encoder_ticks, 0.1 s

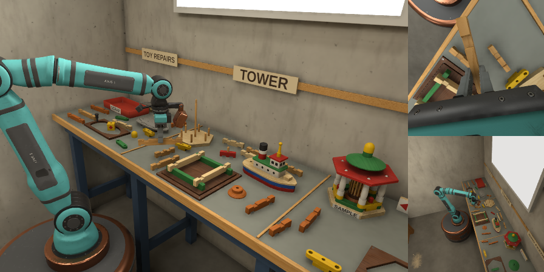R joints -2 -21 123 0 78 13, 438 15 113, -1 1 -100, 19 98 1, 15. Base. Camera 155 -1129 636, 36 85 -40, 93 -38 4
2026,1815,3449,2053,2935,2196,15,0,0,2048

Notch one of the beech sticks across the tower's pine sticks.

2088,1827,3441,2047,2926,2266,0,0,0,2048
